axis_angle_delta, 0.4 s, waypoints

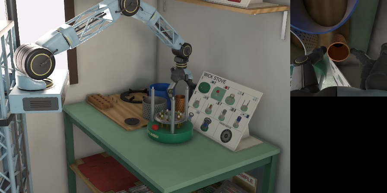R 757 462 902, 2 1 -100, 94 35 2, 74, tips 0 -50 176, 30 124 157, 0 47 178, -30 124 157. Base. Camera 386 -1726 1717, 7 94 -34, 100 -8 1

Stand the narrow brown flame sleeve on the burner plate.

position: 0.0 0.1 -0.2; rotation: 0.54 -0.84 -0.03 0.1; gripper: 5.9; thumb: 0.0 0.8 -0.1; index: 0.0 0.0 0.1; middle: 0.0 -1.0 -0.1; ring: 0.0 0.0 0.1
base: 0.0 0.0 0.0
